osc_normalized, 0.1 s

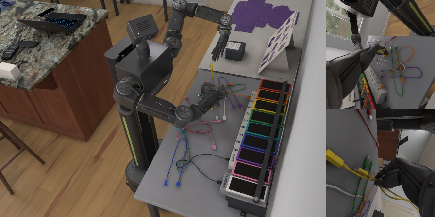R 277 264 56, -18 72 -67, -97 -24 0, 0, tips 13 32 105, 19 42 105, 2 39 105, -10 38 102, -23 39 92. L 271 451 195, 34 -5 -94, 15 99 0, 25, tips 46 -87 63, 22 -121 82, 4 -129 86, -15 -121 82, -34 -103 72. Base. Camera 984 -962 1370, -47 52 -71, 81 57 -11

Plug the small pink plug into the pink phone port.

[0.000, 0.000, 0.000, 0.000, 0.000, 0.000, 1.00, 0.000, 0.000, 0.000, 0.000, 0.000, 0.000, 0.000, 0.000, 0.000, 0.000, 0.000, 0.000, 0.000, 0.000, 0.000, -0.005, 0.008, 0.015, 0.000, 0.000, 0.000, 0.39, 0.000, 0.000, 0.000, 0.000, 0.000, 0.000, 0.000, 0.000, 0.000, 0.000, 0.000, 0.000, 0.000, 0.000, 0.000, 0.000, 0.000, 0.000]
